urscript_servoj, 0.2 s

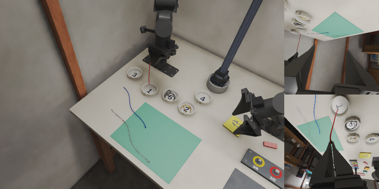R joints 34 -27 108 78 89 -47, 236 -217 195, 29 21 -94, -95 18 -25, 4. L joints 15 -38 131 47 56 -34, 258 170 159, 37 -68 -63, 88 48 1, 75. Camera 777 185 831, -47 -40 -78, -65 76 -1
servoj([0.5979, -0.4672, 1.8877, 1.3597, 1.5606, -0.8131]) # right
rq_move(243) # right
servoj([0.2593, -0.6647, 2.2916, 0.8116, 0.9750, -0.5926]) # left
rq_move(0) # left

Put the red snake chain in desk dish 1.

servoj([0.5980, -0.4674, 1.8926, 1.3581, 1.5607, -0.8131]) # right
rq_move(255) # right
